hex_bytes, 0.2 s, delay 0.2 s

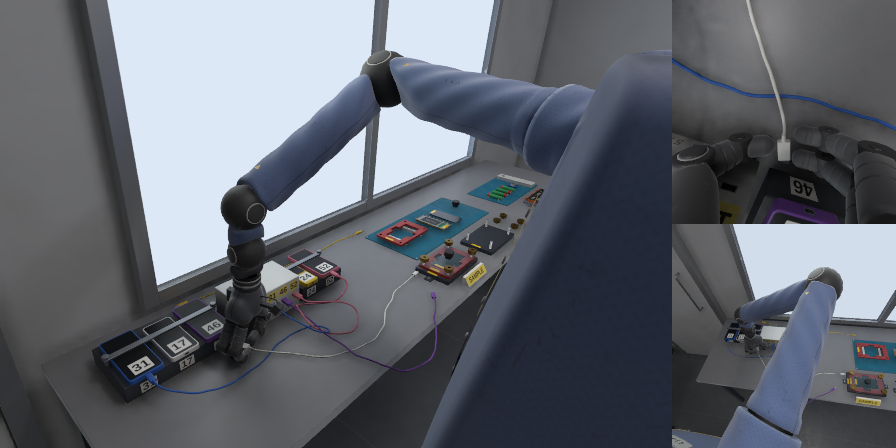R -180 703 768, -5 100 1, -40 -1 -91, 21, tips 0 -23 158, 15 20 160, -15 21 160. Base. Camera 707, 2 44 90, 100 -4 0

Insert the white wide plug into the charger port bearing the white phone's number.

800800800800800800E778008438008007C17FD8007BE801800800800
